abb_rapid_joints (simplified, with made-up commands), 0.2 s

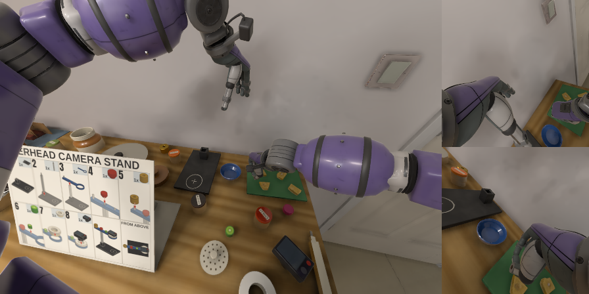R joints 115 21 -109 93 51 -48 64, 561 36 852, 0 0 -100, 88 47 0, 0, tips 18 40 107, 19 54 108, 7 43 67, -10 41 61. L joints 141 44 -92 98 84 -73 42, 575 129 1135, 0 0 -100, -97 26 0, 96, tips 15 12 123, 21 -106 124, 4 -106 125, -13 -107 122. Torso joints 410. Base. Head 20 40. Camera 173 29 1300, 72 26 -64, 34 -94 0
T_ROB_R: MoveAbsJ [114.7,20.5,-108.9,92.6,51.0,-48.2,64.0], v10, fine, tool0;
T_ROB_R: g_MoveTo 0.0;
T_ROB_R: Set_thumb [17.8,40.3,106.7];
T_ROB_R: Set_index [19.4,54.4,108.3];
T_ROB_R: Set_middle [6.6,43.4,67.5];
T_ROB_R: Set_ring [-9.8,41.3,60.8];
T_ROB_L: MoveAbsJ [140.7,43.6,-92.5,97.9,84.1,-72.8,42.2], v10, fine, tool0;
T_ROB_L: g_MoveTo 96.0;
T_ROB_L: Set_thumb [15.1,12.0,123.1];
T_ROB_L: Set_index [21.1,-105.7,124.2];
T_ROB_L: Set_middle [4.0,-106.2,125.3];
T_ROB_L: Set_ring [-12.5,-106.9,121.6];
Set_torso [410.3];
Set_base [0.0,0.0,0.0];
Set_head [20.0,40.1];

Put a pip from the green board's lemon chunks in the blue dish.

T_ROB_R: MoveAbsJ [115.0,11.4,-108.8,84.6,53.5,-48.9,64.5], v300, fine, tool0;
T_ROB_R: Set_thumb [18.3,43.9,104.9];
T_ROB_R: Set_index [19.8,51.5,106.9];
T_ROB_R: Set_middle [6.6,43.4,67.4];
T_ROB_L: MoveAbsJ [140.8,43.6,-92.4,97.9,84.1,-72.8,42.2], v10, fine, tool0;
Set_base [0.0,-0.1,0.0];
